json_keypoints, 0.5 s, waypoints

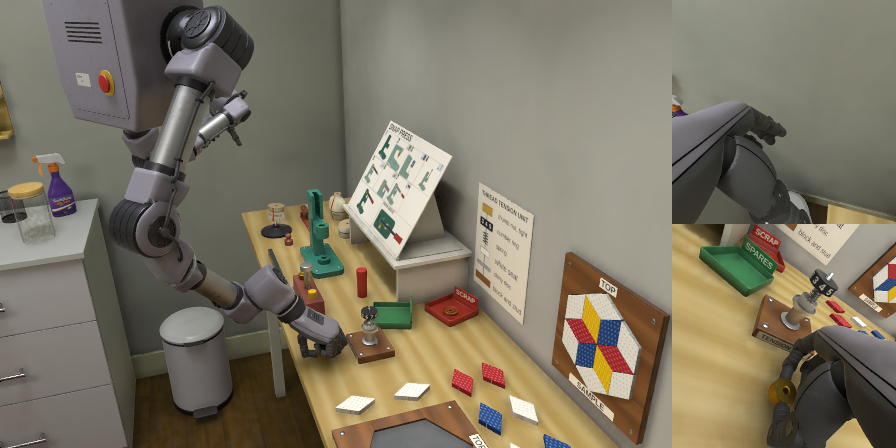R 133 -344 4, 1 0 -100, 62 -78 0, 12, tips 15 27 108, 22 63 109, 5 44 70, -11 40 62, -27 38 57. L 546 418 301, 38 6 -92, 2 -100 -5, 96, tips 15 12 123, 26 -105 124, 5 -106 125, -16 -106 122, -40 -102 103. Camera -637 -1060 779, 70 60 -40, 64 -77 -4
{"right": {"points": [132.4, -344.4, 124.1, 123.4, -331.9, 4.1, 143.0, -356.5, 4.1], "thumb": [15.3, 26.9, 107.5], "index": [22.3, 63.1, 109.4], "middle": [5.0, 43.7, 70.0], "ring": [-11.4, 40.0, 61.9], "little": [-27.1, 37.7, 56.5]}, "left": {"points": [500.0, 411.2, 411.3, 546.6, 360.0, 297.5, 544.7, 475.8, 303.6], "thumb": [15.0, 12.0, 123.1], "index": [25.9, -105.4, 124.4], "middle": [5.0, -106.2, 125.3], "ring": [-16.1, -106.4, 121.7], "little": [-39.7, -102.0, 103.2]}}

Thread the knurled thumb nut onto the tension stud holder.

{"right": {"points": [143.2, -349.2, 169.1, 134.4, -344.7, 49.1, 152.6, -352.9, 49.1], "thumb": [16.6, 34.7, 105.0], "index": [21.4, 54.1, 105.5], "middle": [5.0, 43.8, 64.1], "ring": [-11.5, 41.3, 57.0], "little": [-27.2, 38.7, 52.6]}, "left": {"points": [500.0, 411.2, 410.7, 546.6, 360.0, 296.8, 544.6, 475.8, 303.0]}}
